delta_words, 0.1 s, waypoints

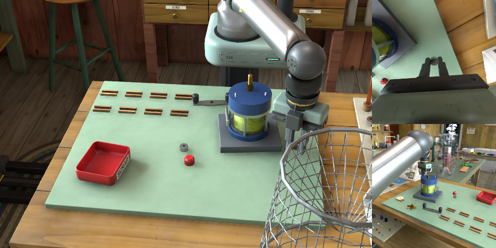R 224 779 961, 0 100 0, 86 1 -51, 19. Base. Camera 855, -2 59 80, 100 3 0

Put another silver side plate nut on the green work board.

R right 6 down 36 near 8 cw 7 close 19
